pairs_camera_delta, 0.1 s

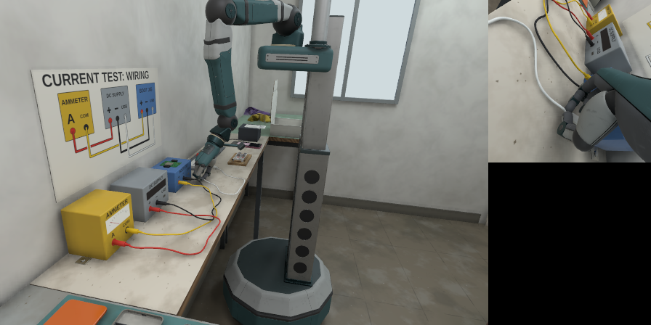R -155 66 1029, -25 88 40, -49 24 -84, 0, tips 18 36 106, 19 50 108, 7 44 66. Base. Camera 412, 4 -94 -33

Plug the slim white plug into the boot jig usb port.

position x=-3 y=+1 z=-3 rotation rx=+3.2 ry=-8.4 rz=+2.4 grip=+1 thumb thumb_x=+1 thumb_y=+4 thumb_z=-2 index index_x=+1 index_y=-4 index_z=-2 middle middle_x=+0 middle_y=+0 middle_z=+1 | base forward=+0 left=+0 turn_left=+0.0
